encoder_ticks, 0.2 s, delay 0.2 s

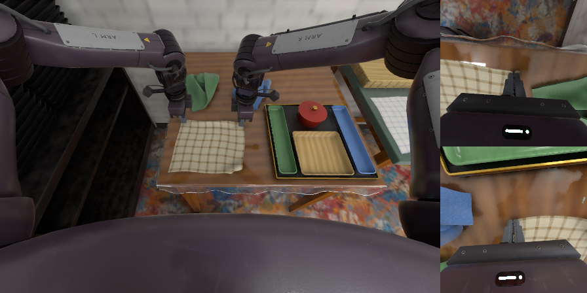R joints 107 13 -127 83 -59 20 71, 533 -82 717, 0 0 -100, -100 1 0, 2. L joints 106 21 -126 82 -61 18 61, 549 141 717, 0 0 -100, 100 -1 0, 2. Torso joints 555. Base. Head 0 60. Camera 122 0 1249, 50 0 -87, 0 -100 0
3266,2199,600,2994,1381,2276,2852,2,3252,2287,609,2982,1349,2257,2738,2,555,0,0,2048,2048,2730

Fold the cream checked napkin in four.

3239,2189,617,2936,1357,2277,2811,3,3245,2283,606,2970,1354,2257,2734,3,555,0,0,2048,2048,2730
